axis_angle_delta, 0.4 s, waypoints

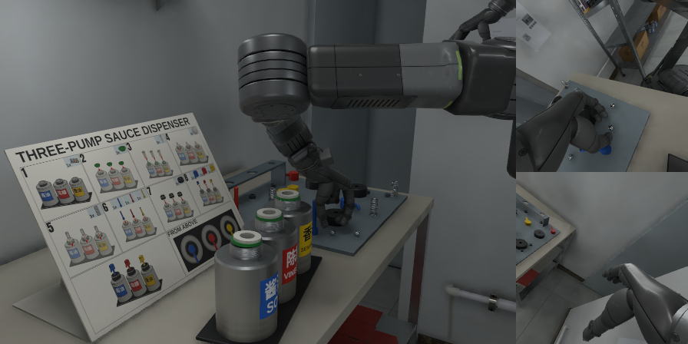R 630 -316 369, 0 0 -100, 83 56 0, 96, tips 15 -12 123, 21 106 124, 4 106 125, -13 107 122, -28 104 102. L 346 293 45, 0 0 -100, -10 100 0, 27, tips 15 -26 125, 24 -68 126, 6 -68 125, -10 -40 66, -21 -39 60. Base. Camera -483 796 421, 89 -36 -27, -37 -93 0

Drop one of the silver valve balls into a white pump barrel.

right rotation: -0.29 -0.96 0.04 0.1; thumb: 0.0 0.0 0.0
left position: -0.2 0.1 -0.5; gripper: 2.7; thumb: 0.0 0.0 0.0; middle: 0.0 0.0 0.0; ring: 0.0 0.0 0.0; little: 0.0 0.0 0.0
base: 0.0 0.0 0.0
